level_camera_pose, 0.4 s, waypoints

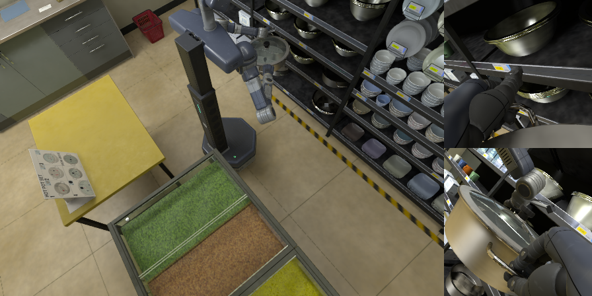R 146 1292 1285, 10 82 57, 6 -57 82, 0, tips 16 45 123, 24 49 125, 5 43 121, -10 43 56, -22 42 51. L 210 1327 1687, 26 95 19, -6 22 -97, 0, tips 58 -99 78, 23 -55 89, 5 -55 84, -12 -51 83, -29 -52 77. Base. Camera 2163, -12 88 47, 99 13 0
R536823571510582557506443582000t500500500i500500500m500500500r500500500l500500500 L552832672526595519494522403000t500500500i500500500m500500500r500500500l500500500 B500500500

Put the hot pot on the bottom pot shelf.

R542823570511582556506443582000t505537477i493479489m499489492 L558831671526594521495523403000i500500499m500500501l500500499
